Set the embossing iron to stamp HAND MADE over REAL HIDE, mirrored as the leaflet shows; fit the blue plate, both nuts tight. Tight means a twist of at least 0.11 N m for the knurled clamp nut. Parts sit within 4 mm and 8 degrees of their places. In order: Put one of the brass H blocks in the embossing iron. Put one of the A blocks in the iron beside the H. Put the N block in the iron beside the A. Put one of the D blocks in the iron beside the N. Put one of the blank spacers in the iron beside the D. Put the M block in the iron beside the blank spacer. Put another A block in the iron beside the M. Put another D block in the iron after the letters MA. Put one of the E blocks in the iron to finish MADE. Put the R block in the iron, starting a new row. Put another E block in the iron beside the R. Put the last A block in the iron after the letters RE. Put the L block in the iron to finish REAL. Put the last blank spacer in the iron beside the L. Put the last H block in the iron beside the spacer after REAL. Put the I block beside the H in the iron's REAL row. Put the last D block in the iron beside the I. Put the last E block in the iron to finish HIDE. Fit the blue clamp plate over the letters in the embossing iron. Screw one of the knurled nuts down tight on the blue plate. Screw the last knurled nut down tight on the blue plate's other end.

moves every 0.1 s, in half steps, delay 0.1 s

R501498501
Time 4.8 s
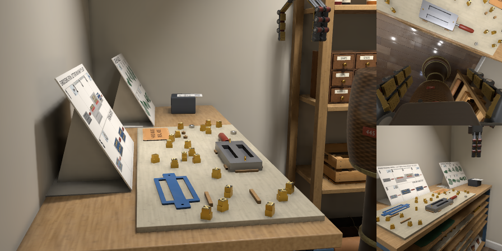C513 R578508545501600500450500587132e659379575

B502501500
B506502500
B513504500
B520507500
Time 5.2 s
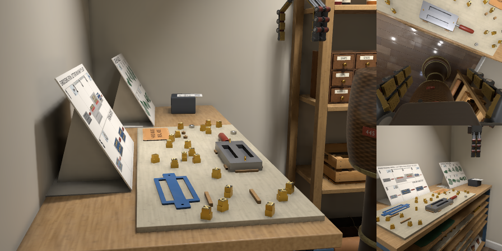C513 R577508544501600500450500587132e658379574

R499498499 B526509500
B531511500
B535512501
B539513501
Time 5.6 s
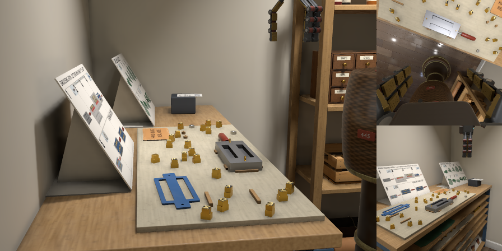C513 R568508535501600500450500587132e650379565

B542514500
B543515500
B543515500
B543515500
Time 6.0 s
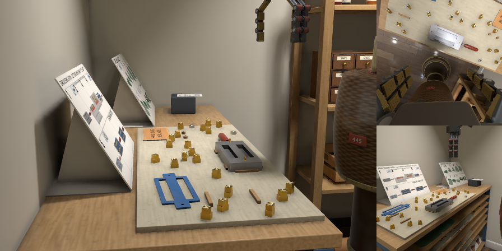C513 R557508521501600500450500587132e639379552

B541514500
B538513501
B533511501
B529510500
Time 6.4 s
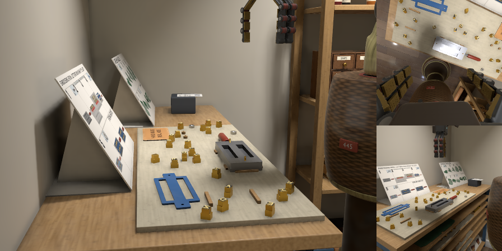C513 R545508507501600501450500587132e628379539

B523508500
B517506500
B510503500
hold
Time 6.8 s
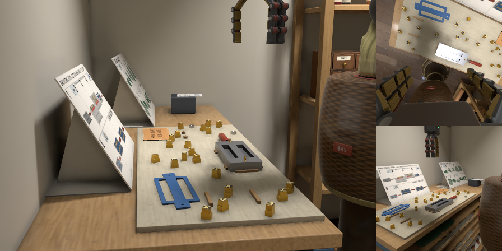C513 R539508500501600501450500587132e621379531

hold
hold
hold
hold
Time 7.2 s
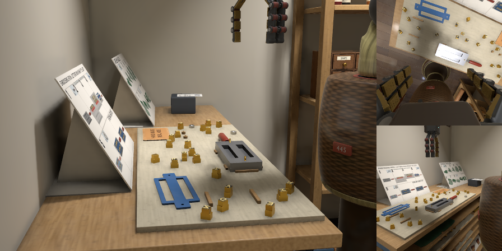C513 R539507501501600500450500587132e620379530

R500500500
R501508501e496512499
R503524503e496528499
R504540504e494542497
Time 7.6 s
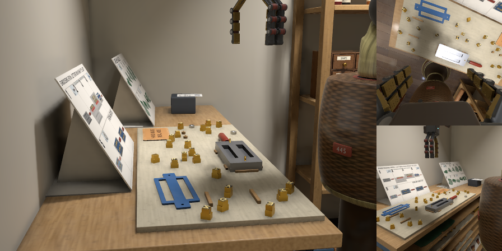C513 R539509500501600500450500587132e619380530

R503550503e490546496
R500548503e490546496
R500544503e491544498
R501536501e496542499
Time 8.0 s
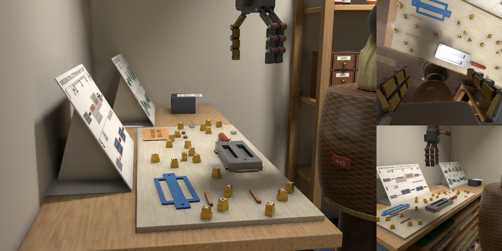C513 R539520500501600500450500587132e619389529

R503536503e496542499
R501536501e496542499
R501534501e497542500
R501520501e501536501
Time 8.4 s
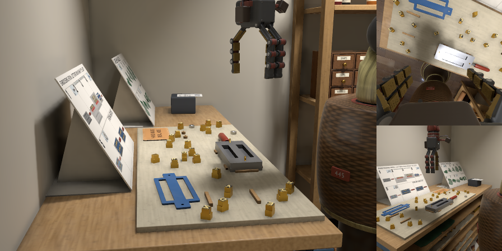C513 R539528500501600500450500587132e619397530

hold
hold
hold
hold
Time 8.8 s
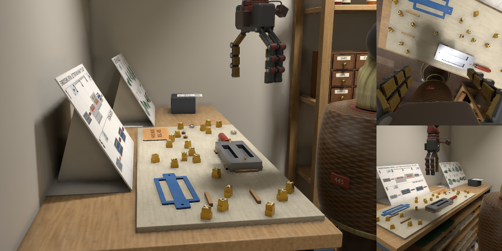C513 R539530500501600500450500587132e620402530

hold
R491516495500496500460
R480536487500492500460
R462568476500486500460
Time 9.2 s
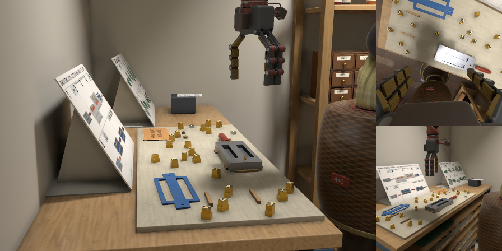C513 R538532500501600500449500586132e619402529

R448590468499480501500
R442604463499476501500
R442604463499476501460
R443602464497476503460
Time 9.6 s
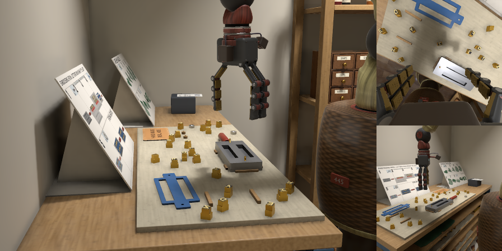C513 R527552492502600501437501577121e600410521

R446596467497478503460
R459574473499484504460
R474546481499488504460
R488518492497494503460
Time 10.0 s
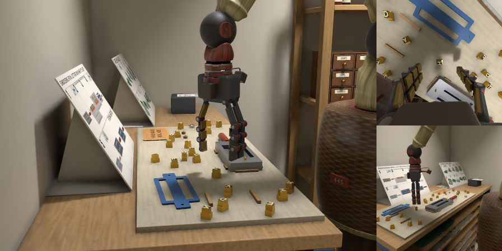C513 R517570485502600501427501568085e582422513

R499502499497498503460
R501496501499500501460
R501496501500500500464
hold
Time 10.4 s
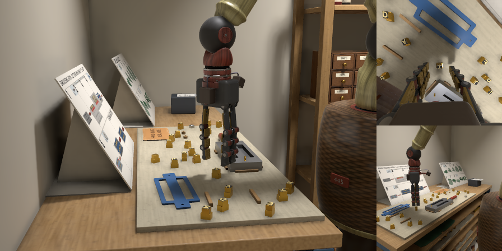C513 R516572485501600500425501567048e580424512

hold
hold
R503498503
hold
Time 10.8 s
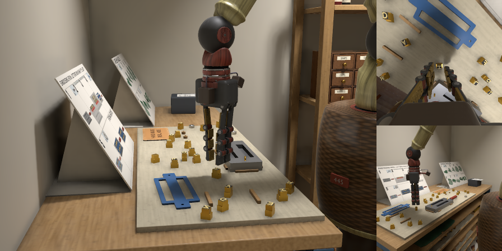C513 R516572485501600500425501567026e580424512

hold
hold
R501494501
hold
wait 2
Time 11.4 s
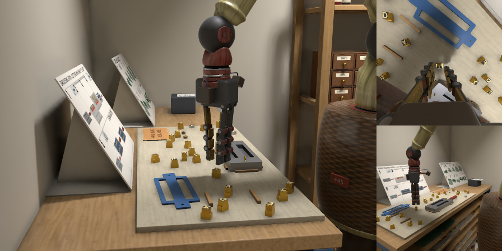C513 R516571485501600500425501567026e580424512

hold
R500516503500498503500
R500534503500496503500
R501536501
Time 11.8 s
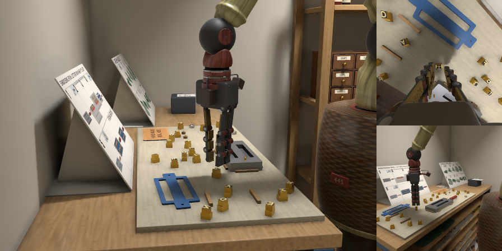C513 R516574485500600501425500566026e579424512

R500520500500500500485
R501506501
hold
hold
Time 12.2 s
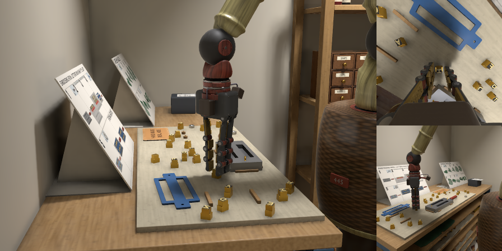C513 R516578485501600501425500566025e576427510

hold
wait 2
R501498501500500500495
R501494501
R501478501
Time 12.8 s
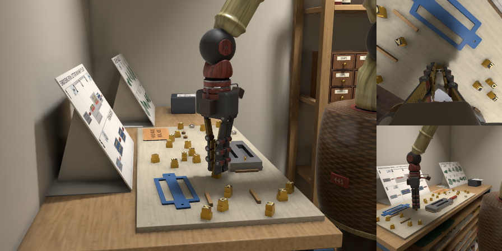C513 R516578485500600501425500566014e576427510

R502460504500498500500
R507444522500490500500
R512442546500478500500
R518456581500462500500
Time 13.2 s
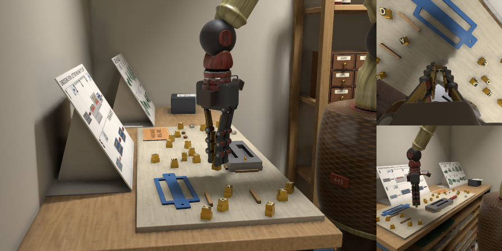C513 R516572486500600501423500563014e580423513

R525476612501448499500
R528490626501440499500
R527496628501438499500
R528500626501438499500
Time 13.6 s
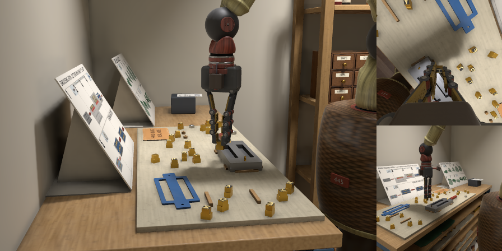C513 R520566507500600500406500533014e587417524

R528504621503442500500
R524508592503456500500
R517512559503472500500
R508508527503486500500
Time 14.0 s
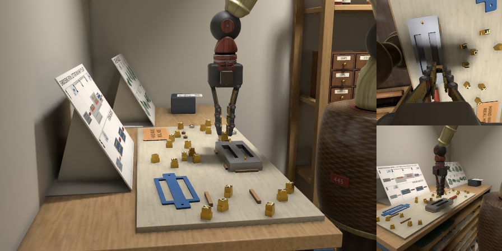C513 R525567531501600499400501494014e589415535

R502502507503494500500
hold
hold
hold
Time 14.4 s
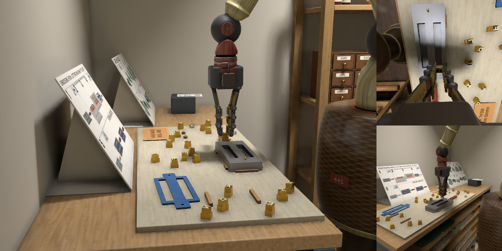C513 R525568534501600500401501488014e589416536

hold
R503500500
R504504498
R506506497
R504506498
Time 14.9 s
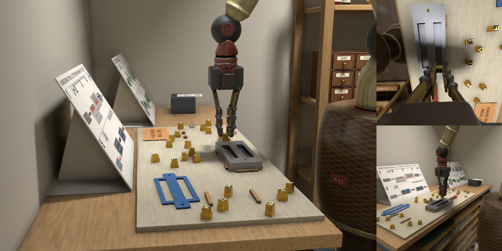C513 R525569534501600500401501488014e588416536

R503508500
R503508500
R503508500
R503508500
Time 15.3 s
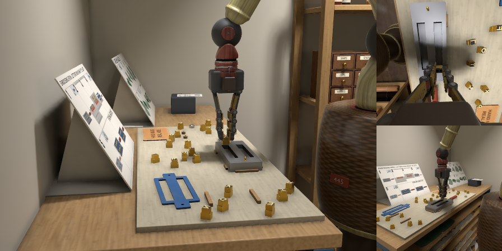C513 R526571534501600500401501488014e587417536

R503508500
R501506501
R503508503
R503508503
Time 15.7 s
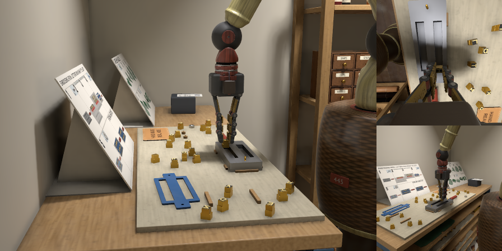C513 R525574534501600500401501488014e585418536

R503506500
hold
hold
hold
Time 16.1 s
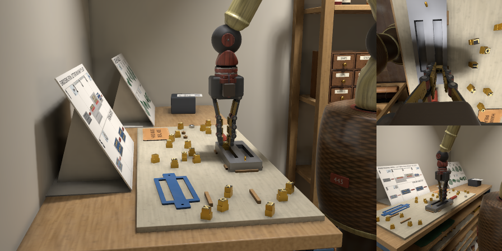C513 R525575534501600500401501488014e584419536

hold
hold
hold
R504496498
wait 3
R503498500500500500514
R503498500500500500512
hold
hold
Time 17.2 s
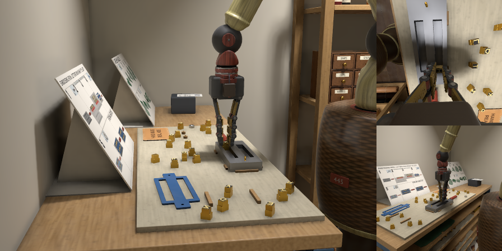C513 R525575534500600500401500488014e584419535

hold
R503496500
hold
hold
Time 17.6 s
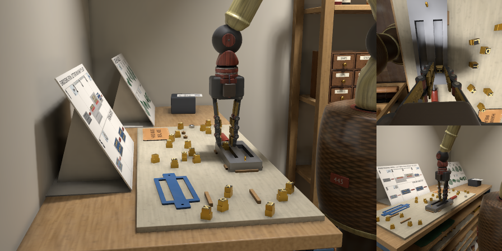C513 R526575534501600500401501488026e584419536

R501484490500508500500
R500462473500522500500
R496454445500542500500
R495464414500564500500
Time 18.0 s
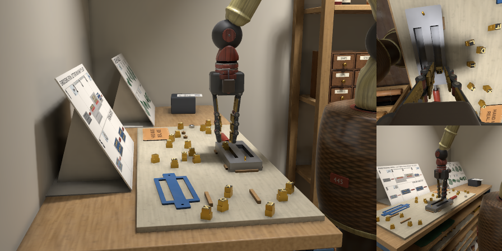C513 R525571530501600500400501499026e586418534

R493482396500578500500
R491494389500584500500
R491498389497586500500
R491496389497586500500
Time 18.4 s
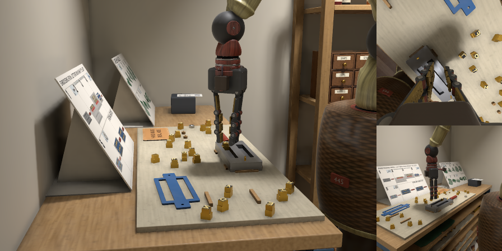C513 R524568509501600502415500552026e588417525

R494496391497584500500
R494496391497584500500
R491498391497586500500
R491498391497586500500
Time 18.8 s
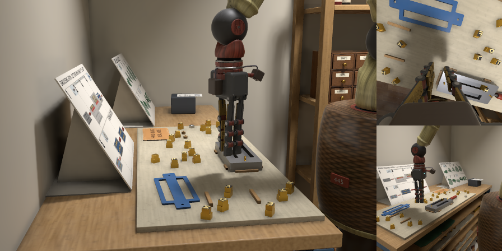C513 R523567486501600501461499592026e586419515

R491502391497584500500
R491506391499584501500
R493514407499572501500
R496524434497552500500
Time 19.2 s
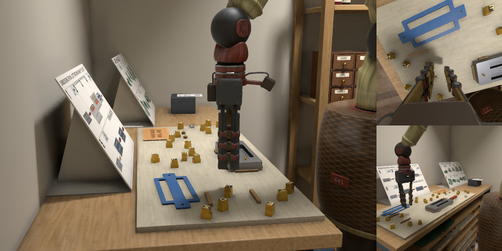C513 R521569462501600502521498598026e584424503

R499524466497530500500
hold
R500500503
R500496503497500500500
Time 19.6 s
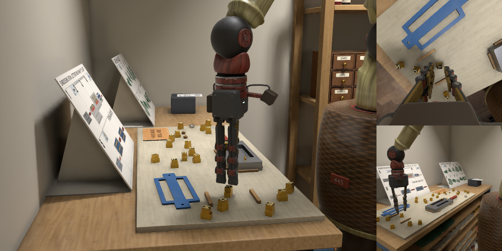C513 R521573456501600501539498592026e581428497

hold
hold
R499512504499500501500
R497526506
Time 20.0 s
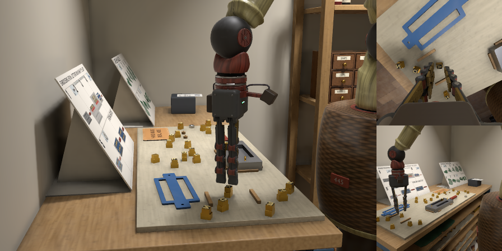C513 R521573455501600501539499592026e581428497

R499528504
R499516501500500500485
R500506503
hold
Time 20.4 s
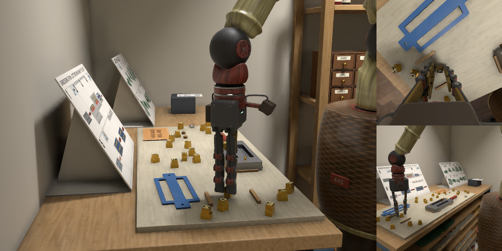C513 R520578456501600500539499592026e579431496

hold
hold
hold
hold
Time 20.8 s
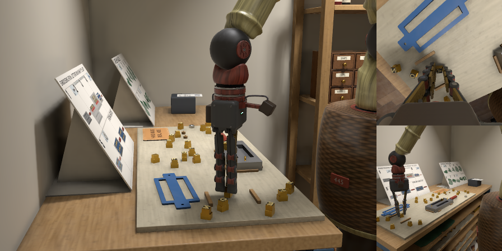C513 R520578456500600500539499592015e579431496

hold
R501494501
R501478501497500500495
R502458507497498500500
R502444524500484500500
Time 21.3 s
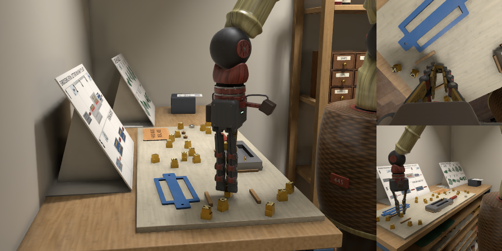C513 R520577456501600500539500592014e579430496

R506444546500466500500
R510458580500438500500
R512474608501414501500
R512488623503402500500
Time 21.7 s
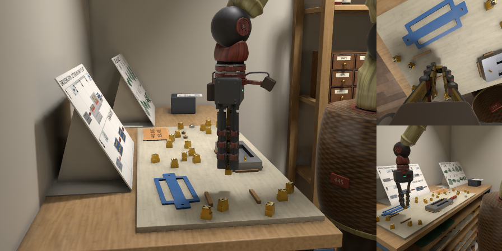C513 R521567465500600499515501599014e585423504

R514494624503400500500
R514498624503400500500
R514498624504400501500
R514498624504400501500
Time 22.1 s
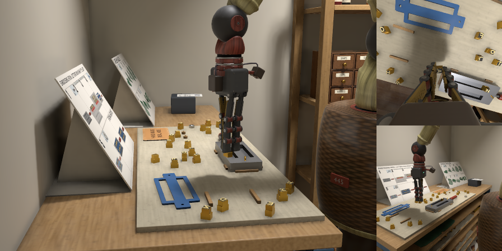C513 R523566490500600499446501584014e588418517

R514498624503400500500
R514500624503400500500
R514502618503404500500
R511508592504426501500
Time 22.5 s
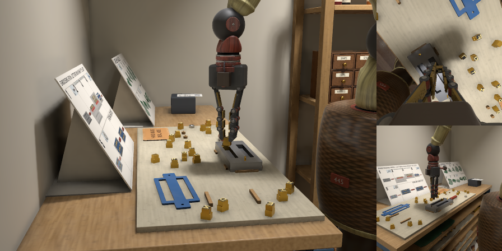C513 R525566516501600499404501527014e590416528

R508512559504452501500
R504508525503478500500
R502502507503492500500
hold
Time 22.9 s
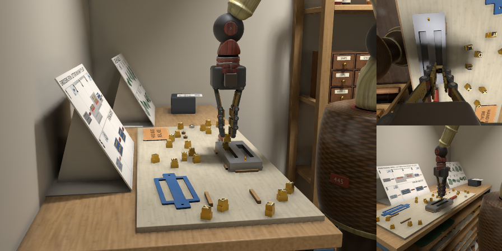C513 R526568530501600500401501489014e590416534

hold
hold
R501500499499500501500
R501504499
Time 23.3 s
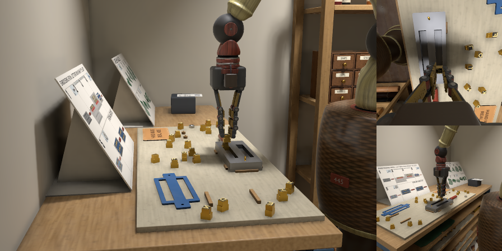C513 R526568530501600501401501488014e590416534

R503508500
R501506501
R501506501
R503506503
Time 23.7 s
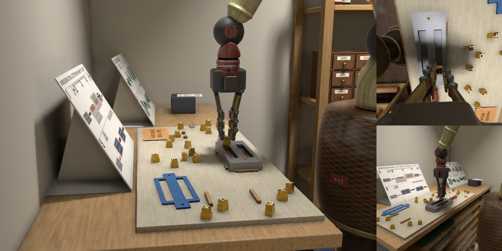C513 R526570530500600500401500488014e588417534

R503508503
R503508503
R501506501
R502506504
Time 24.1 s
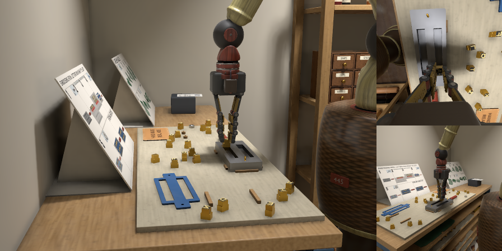C513 R526572530500600500401500488014e587418534

R503506503
R503506500
hold
hold
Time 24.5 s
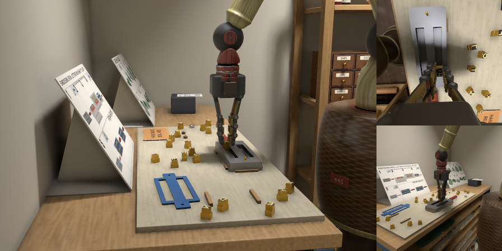C513 R526574531500600500401500488014e586419534

R501496501
hold
hold
hold
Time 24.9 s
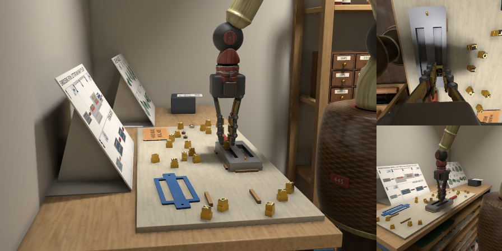C513 R526574531500600500401500488014e586419534

hold
hold
hold
hold
R503498500500500500514
R503498500500500500512
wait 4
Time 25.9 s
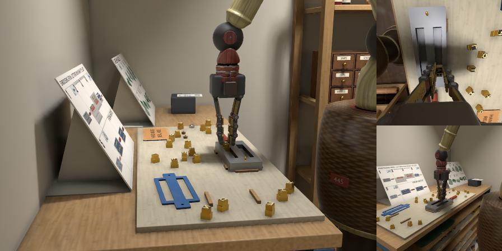C513 R526574531500600500401500488019e586419534

R501492496
R498478479500502500500
R491466454500506500500
R484470417500512500500
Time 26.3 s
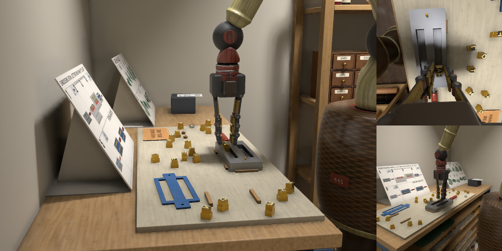C513 R526572529500600500401500489026e587418533

R480480389500516500500
R476488375500516500500
R475494374499516499500
R476496375497518500500
